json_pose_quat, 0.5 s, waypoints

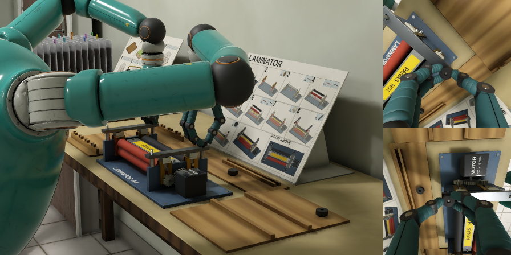R 478 -121 916, 0 0 -100, -100 -1 0, 14, tips 0 -15 144, 12 15 146, -12 17 146. L 479 150 912, 0 0 -100, 75 67 0, 14, tips 0 16 145, 12 -16 146, -12 -14 146. Base. Camera -274 -1378 1308, 48 84 -24, 87 -50 0
{"right": {"position": [0.478, -0.121, 0.916], "rotation": [0.001, -0.709, 0.705, -0.001], "gripper": 0.014, "thumb": [0.000, -0.015, 0.144], "index": [0.012, 0.015, 0.146], "middle": [-0.012, 0.017, 0.146]}, "left": {"position": [0.479, 0.150, 0.912], "rotation": [0.002, -0.409, -0.913, -0.001], "gripper": 0.014, "thumb": [0.000, 0.016, 0.145], "index": [0.012, -0.016, 0.146], "middle": [-0.012, -0.014, 0.146]}, "base": [0.000, 0.000, 0.000]}

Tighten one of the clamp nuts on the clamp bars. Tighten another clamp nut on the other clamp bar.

{"right": {"position": [0.477, -0.122, 0.916], "rotation": [0.001, -0.259, 0.966, 0.002], "gripper": 0.000, "thumb": [0.000, 0.001, 0.137], "index": [0.012, 0.002, 0.141], "middle": [-0.012, 0.002, 0.140]}, "left": {"position": [0.480, 0.149, 0.912], "rotation": [0.002, -0.809, -0.588, 0.000], "gripper": 0.001, "thumb": [0.000, 0.001, 0.139], "index": [0.012, -0.003, 0.141], "middle": [-0.012, -0.001, 0.141]}}
